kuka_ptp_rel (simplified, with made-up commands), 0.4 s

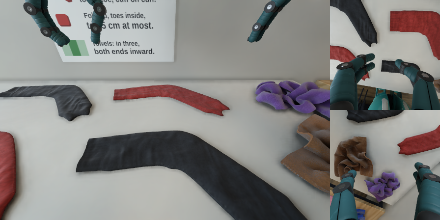R joints 93 69 -74 99 101 -90 14, 470 -245 1023, -1 0 -100, 81 59 -1, 126, tips 0 -75 146, 12 74 147, -12 74 147. L joints 95 56 -74 90 -82 91 -25, 503 177 1022, 0 1 -100, 20 -98 0, 45, tips 0 32 146, 12 -30 147, -12 -30 147. Torso joints 483. Base. Head 0 35. Camera 196 0 1055, 81 0 -58, 0 -100 0

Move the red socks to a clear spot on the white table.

R: PTP_REL {A1 -0.32, A2 -4.66, A3 -0.44, A4 -3.24, A5 -1.56, A6 0.74, A7 -1.01}
R: GRIP(106.4)
R: SET_thumb({thumb_x 0.0, thumb_y 13.0, thumb_z -0.3})
R: SET_index({index_x 0.0, index_y -13.8, index_z -0.3})
R: SET_middle({middle_x 0.0, middle_y -13.8, middle_z -0.3})
L: PTP_REL {A1 -0.36, A2 -4.32, A3 -0.84, A4 -7.02, A5 -1.55, A6 -0.83, A7 -2.55}
L: GRIP(45.3)
